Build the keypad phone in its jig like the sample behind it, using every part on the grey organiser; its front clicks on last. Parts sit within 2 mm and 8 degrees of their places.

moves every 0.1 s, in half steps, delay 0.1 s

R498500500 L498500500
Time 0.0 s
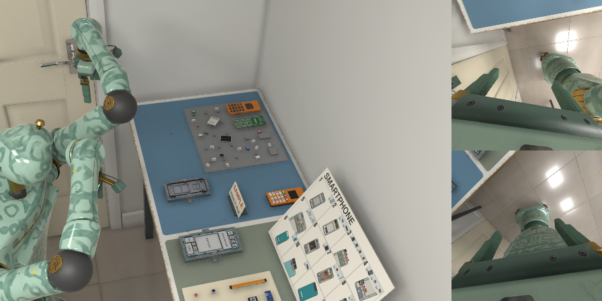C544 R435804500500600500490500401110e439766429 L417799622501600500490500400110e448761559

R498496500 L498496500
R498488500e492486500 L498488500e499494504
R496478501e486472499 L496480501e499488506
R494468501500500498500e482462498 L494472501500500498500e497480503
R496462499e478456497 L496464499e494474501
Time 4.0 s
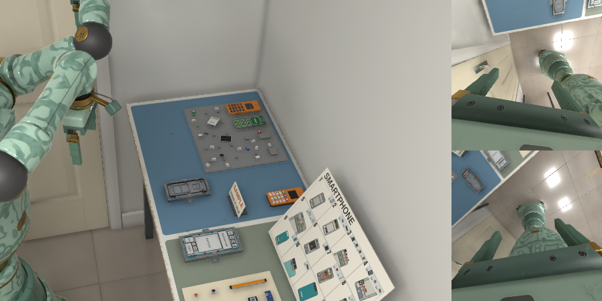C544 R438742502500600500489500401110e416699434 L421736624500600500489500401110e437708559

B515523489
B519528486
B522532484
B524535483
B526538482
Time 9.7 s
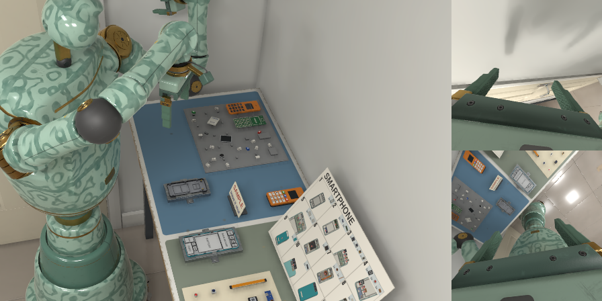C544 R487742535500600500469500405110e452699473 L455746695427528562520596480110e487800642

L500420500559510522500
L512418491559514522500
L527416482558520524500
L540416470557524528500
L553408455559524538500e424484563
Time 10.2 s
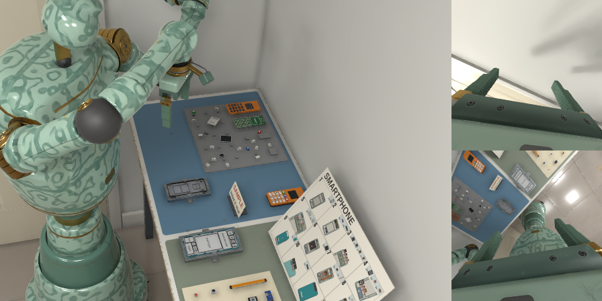C544 R487742535500600500469500405110e452699473 L459723692436474572501594535110e464803661

L563394432560516553500e433472560
L561388415555498564500e451468550
L548396415548476560500e476474531
L539408419543460555500e492478519
L538420425538452548500e499486512
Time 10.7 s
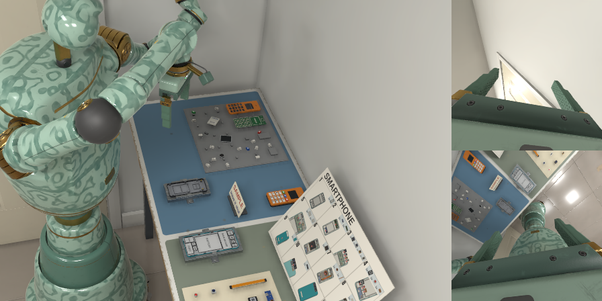C544 R487742535500600500469500405110e452699473 L476692670469414540453551572110e454796673

L539430427537448543500e506488508
L545440430536444541500e507490506
L552452434538442540500e507490506
L555462439539444538500e505490505
L560474444540444538500e505490505
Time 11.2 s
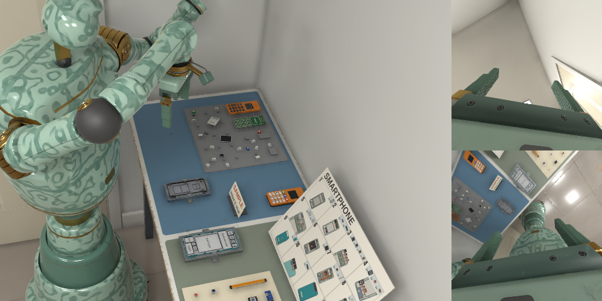C544 R487742535500600500469500405110e452699473 L489677650497400496411501546110e457792674

L565484449543444537500e507488506
L566494456544446533500e509488506
L567506460544450531500e507486506
L567516466546452531500e505484507
L566526472548454532500e506482508
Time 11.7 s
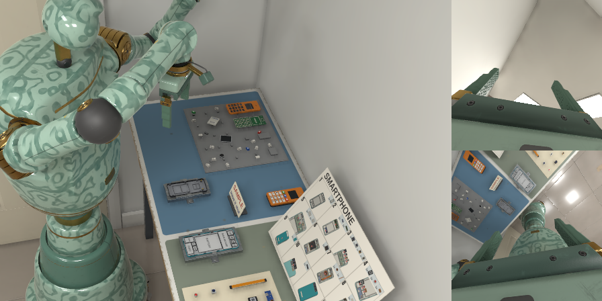C544 R487742535500600500469500405110e452699473 L507677638533412466406466498110e459788676

L564538470552460533500e506480510
L566552470553468537500e505474513
L566570464556476542500e505468515
L566590456557484546500e504462517
L566616445562492553500e506452520
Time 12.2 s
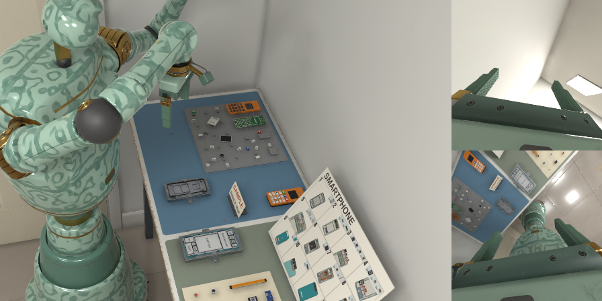C544 R487742535500600500469500405110e452699473 L527696626573461444432451446110e460780680

L566648437561502563500e512446517
L560676436557508573500e518448512
L545674449544508568500e519460504
L529648462530506556500e523478497
L519622470521504544500e525492491
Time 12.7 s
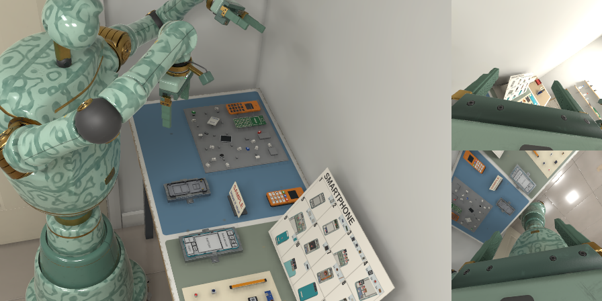C544 R487742535500600500469500405110e452699473 L541736612572530437457448426110e465770682

L515608473516504537500e523496491
L510600476515502534500e521500490
L503596478515502532500e521500490
L498594481516502530500e519500490
L496592483516502528500e519500490
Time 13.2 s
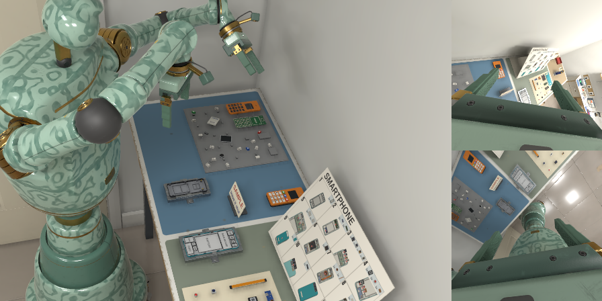C544 R487742535500600500469500405110e452699473 L544768604552564443474448418110e471770679

L491586486517502524500e519500488
L488582491519502525500e519498490
L485578494519502525500e516496491
L482576498517502522500e514498491
L482570500518502521500e514498493
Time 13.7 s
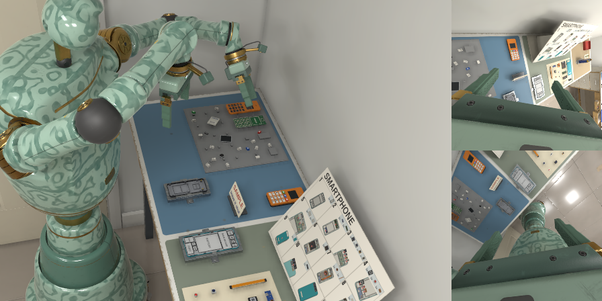C544 R487742535500600500469500405110e452699473 L541789602536581454483457411110e475770676

L481566504518502519500e514498491
L480560508519502517500e512498492
L479556510519502517500e512496492
L481552512519500515500e512496492
L481548512518500512500e512496492
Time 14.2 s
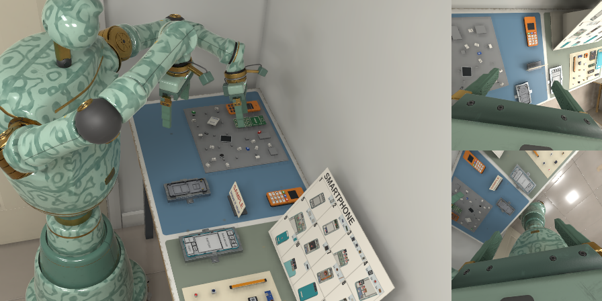C544 R487742535500600500469500405110e452699473 L536807604520593469488471405110e479769674

L480544514516502512500e510496494
L482540516516502512500e510496494
L484536517516500512500e510496494
L484532517514500509500e507498495
L484528517513500507500e505498497
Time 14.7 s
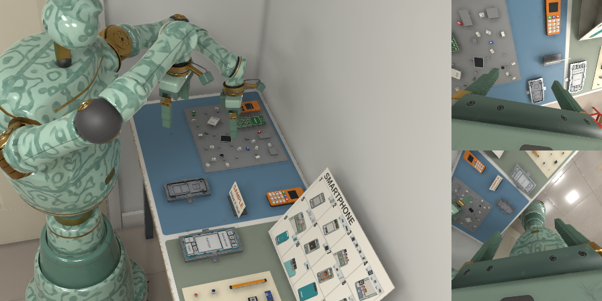C544 R487742535500600500469500405110e452699473 L531820608508599485490486401110e481768673

L486524515513500507500e504496499
L488520516511502507500e507494495
L489518514511502507500e505498497
L489516512509500506500e502500498
L491514510507500504500e502498498
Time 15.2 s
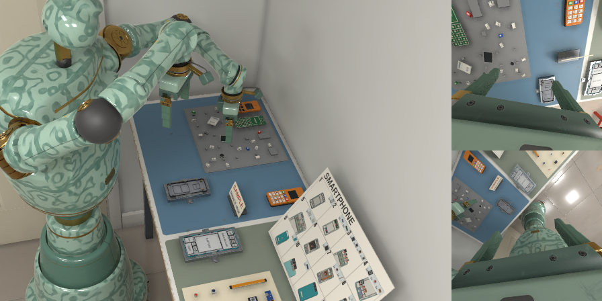C544 R487742535500600500469500405110e452699473 L528826612502600496490496401110e482768672

L494510509505500503500
L494506507505500503500
L495504505
L497504503502500500500
hold
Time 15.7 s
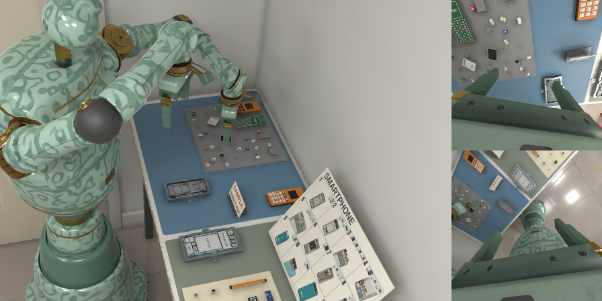C544 R487742535500600500469500405110e452699473 L527828614500600499490499401110e483768672

hold
R495500487 L497504512500502500500
R489500469 L494512527498504500460
R480498444 L491524547498506500460
R473498422 L486536569496508501460
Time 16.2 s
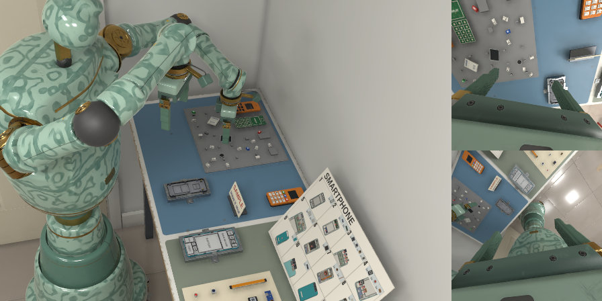C544 R486742531500600500469500405110e449699467 L526830618500600499488499401110e479766675

R465498404 L484546587496510501500
R463500395 L481552598496512501500
R468500406 L481552602496514501472
R474498426 L482554605494514501500
R484498453 L480554604494514501500
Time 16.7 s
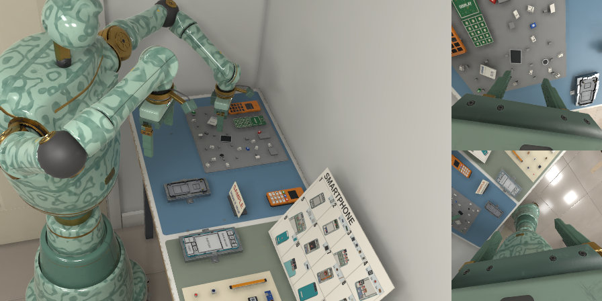C544 R476742503501600501469501405110e434703447 L521846647498600493476493403065e468757683

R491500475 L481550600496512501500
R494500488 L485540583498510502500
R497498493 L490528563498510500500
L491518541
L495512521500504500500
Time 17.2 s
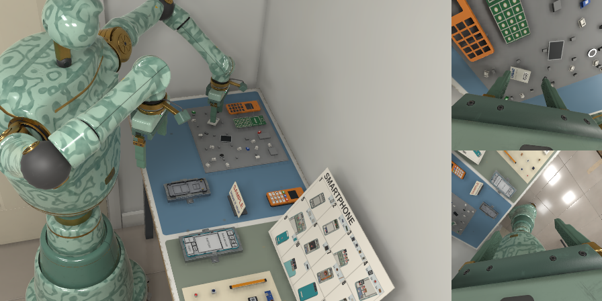C544 R475742500500600500469500405110e431703444 L518856667497599490467490406065e465755685

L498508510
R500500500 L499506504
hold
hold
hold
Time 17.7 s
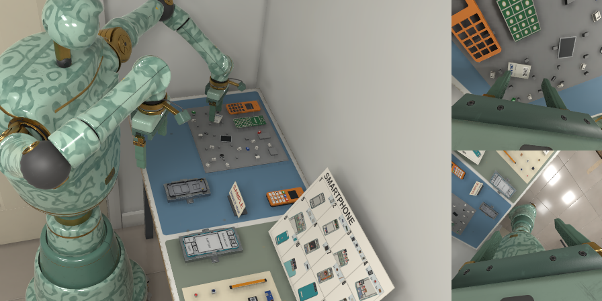C544 R475742500500600500469500405110e431703445 L517858668497599490466490406065e465756684

hold
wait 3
L509496512505498497500
L517496522511496496500
L518498521511496496500
L515498516509498496500
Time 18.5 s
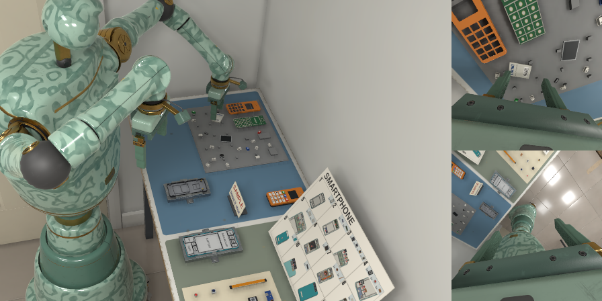C544 R475742500500600500469500405110e431703445 L520857671498600495468495405065e466757684

L508500510
L503502505502500498500
L502502502
hold
hold
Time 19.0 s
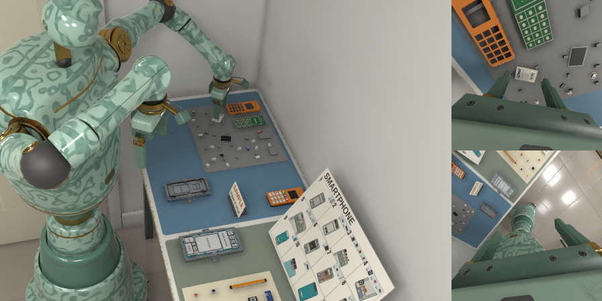C544 R475742500500600500469500405110e431703445 L522858673500600499468499405065e466757684

L498500500
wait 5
L500508500500500500490
L500518500
L500524500
L500522500
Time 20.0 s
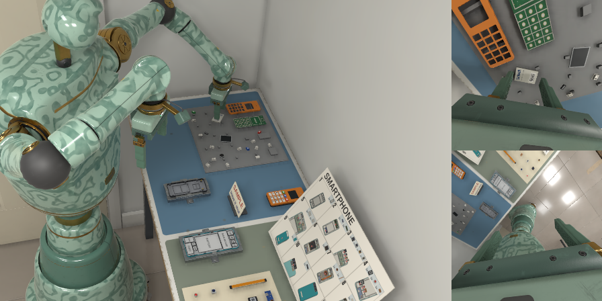C544 R475742500500600500469500405110e431703445 L522860673500600499468499405055e467760683

L500516500500498500500
L500512500
L500508500
L500504500
hold
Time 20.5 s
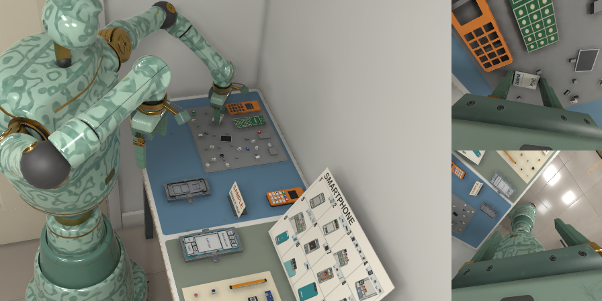C544 R475742500500600500469500405110e431703445 L522864673500600499469499405055e467763682

L498500500
L498500500500500500483
hold
hold
hold
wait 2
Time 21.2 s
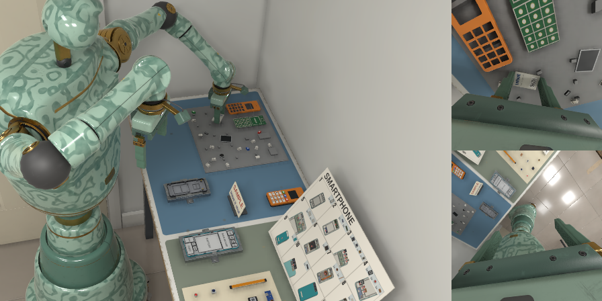C544 R475742500500600500469500405110e431703445 L522865673500600499469499405049e467763682

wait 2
L500492500
L498484498500502500500
L495476487500504500500
L493470470500508500500
L486462445500514500500
